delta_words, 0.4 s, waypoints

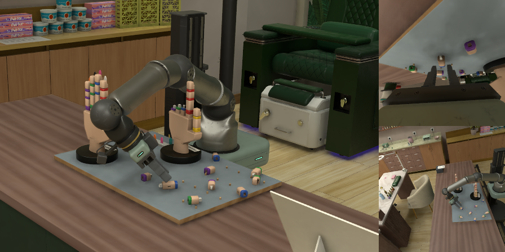R -45 615 1514, 65 74 14, -21 0 98, 26. Base. Camera 670, 1 30 95, 100 -3 0

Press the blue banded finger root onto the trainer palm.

R right 1 down 8
